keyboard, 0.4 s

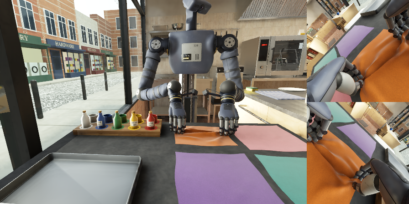R 122 309 699, 0 100 -2, 2 -2 -100, 4, tips 15 36 124, 21 55 125, 4 55 125, -13 54 122, -28 55 110. L 307 310 666, -1 100 -3, 35 3 94, 0, tips 15 -35 123, 21 -50 124, 4 -49 124, -12 -47 122, -27 -49 109. Base. Camera 325, -1 23 97, 100 2 0

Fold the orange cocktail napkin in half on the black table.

R> x4 thumb 0 1 0 index 0 -7 -1 middle 0 -6 0 ring 0 -5 -1 little 0 -4 0 L> thumb 0 -2 -1 index 0 2 0 middle 0 2 -1
